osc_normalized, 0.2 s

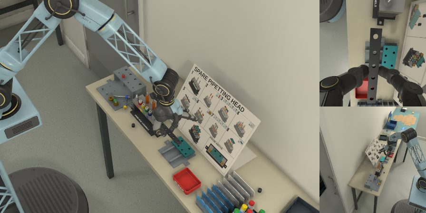R 594 -427 160, 4 0 -100, 100 2 4, 15, tips 0 -19 175, 30 124 157, 0 19 179, -30 125 157. Base. Camera -87 -1351 1509, 39 57 -72, 82 -57 0

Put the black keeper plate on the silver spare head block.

[0.026, 0.241, 0.109, 0.000, 0.000, 0.000, 1.00, 0.000, 0.000, 0.000, 0.000, 0.000, 0.000, 0.000, 0.000, 0.000, 0.000, 0.000, 0.000, 0.000, 0.000, 0.000]
